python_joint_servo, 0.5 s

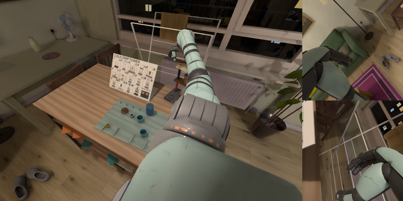R joints 3 69 46 50 71 -85 13, 258 -832 284, 0 0 -100, 70 -71 0, 41, tips 12 13 104, 20 66 106, 6 66 105. L joints 81 86 -47 106 118 -103 73, 462 317 527, 0 0 -100, -100 0 0, 81, tips 13 10 103, 18 -89 104, 3 -90 105. Torso joints 424. Base. Head -63 46. Camera 31 -73 698, 31 -62 -72, -89 -46 0
right.servo_j([0.058, 1.196, 0.809, 0.865, 1.239, -1.478, 0.227])
right.gripper.move(0.041)
right.move_thumb(0.012, 0.013, 0.104)
right.move_index(0.020, 0.066, 0.106)
right.move_middle(0.006, 0.066, 0.105)
left.servo_j([1.418, 1.502, -0.815, 1.850, 2.067, -1.798, 1.278])
left.gripper.move(0.081)
left.move_thumb(0.013, 0.010, 0.103)
left.move_index(0.018, -0.089, 0.104)
left.move_middle(0.003, -0.090, 0.105)
torso.move(0.424)
base.move(0.000, 0.000, 0.000)
head.move(-1.098, 0.800)

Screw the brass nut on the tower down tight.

right.servo_j([0.028, 1.223, 0.861, 0.787, 1.261, -1.454, 0.132])
right.move_middle(0.005, 0.066, 0.105)
head.move(-1.096, 0.799)
